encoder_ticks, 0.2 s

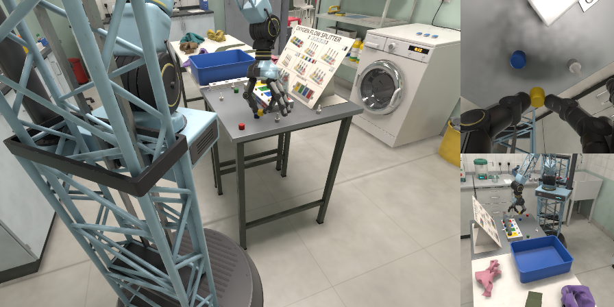R joints -11 31 -30 126 12 41 64, 489 -139 866, -26 -5 -97, 0 -100 5, 17, tips 0 -21 175, 30 101 174, 0 19 177, -30 101 174. Torso joints 464. Base. Camera -334 -398 1290, 72 35 -60, 40 -91 -5
1918,2400,1707,3479,2185,2515,2775,17,0,-21,175,30,101,174,0,19,177,-30,101,174,464,0,0,2048

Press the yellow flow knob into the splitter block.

1853,2357,1711,3469,2119,2554,2765,2,0,1,165,30,96,176,0,-15,160,-30,98,175,463,0,0,2048
